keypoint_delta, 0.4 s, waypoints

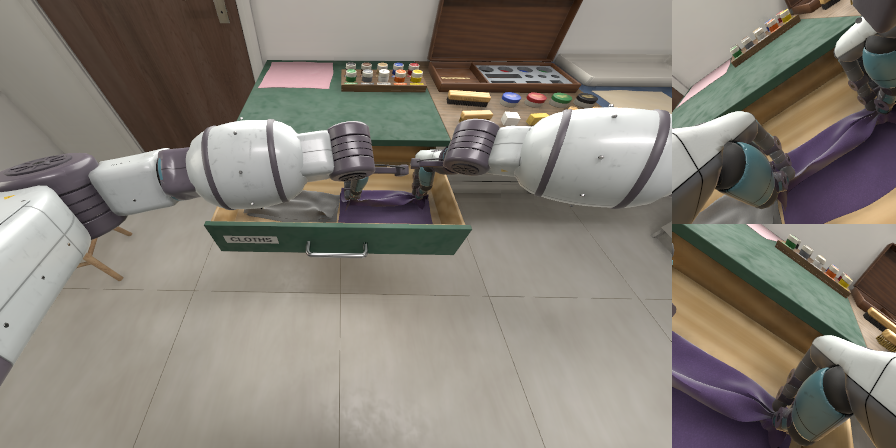R 240 508 520, 0 100 -1, 2 1 100, 0, tips 21 45 153, 29 61 154, 4 58 153. L 47 486 472, 0 100 -2, -2 -2 -100, 0, tips 22 -66 147, 33 -72 154, 6 -69 151. Base. Camera 1223, 0 79 62, 100 0 0

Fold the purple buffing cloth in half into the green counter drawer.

R500511500499500497499500497t505537483i499475487m503490494 L500529488499499499499499499t504481489i497522490m500503498 B500500500
